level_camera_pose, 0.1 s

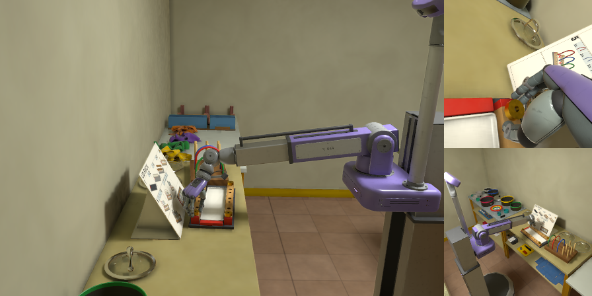R -92 759 1580, 0 100 0, -65 0 -76, 37, tips 15 21 122, 24 73 123, 6 74 123, -8 32 78, -18 32 70. Base. Camera 1659, 1 29 96, 100 -2 0
R477690645500600500435500424037t500500500i500500500m500500500r500500500l500500500 B500500500

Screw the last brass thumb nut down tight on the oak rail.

R477690645500600500435500424022t500510500i500494500m500491500r500500499
